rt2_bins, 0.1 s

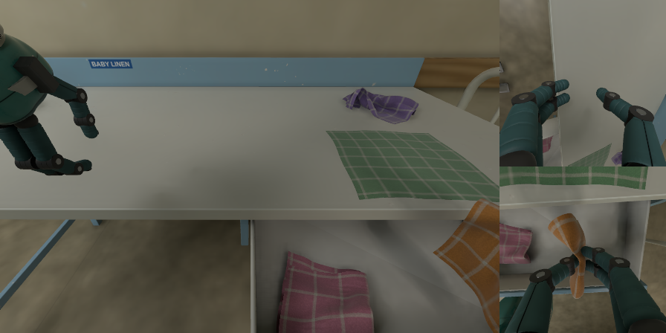R 366 -338 842, 14 -1 -99, -1 -100 1, 0, tips 0 -10 147, 12 5 148, -12 7 147. L 476 238 902, 43 0 -90, 90 0 43, 40, tips 0 29 146, 12 -28 146, -12 -27 146. Base. Head 0 34. Camera 197 0 1058, 83 0 -56, 0 -100 0

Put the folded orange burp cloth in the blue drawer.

0 128 135 126 140 128 128 255 128 128 128 128 128 128 128 128 128 128 128 128 128 128 128 175 128 128 128 128 128 128 128 128 128 128 128 128 128 128
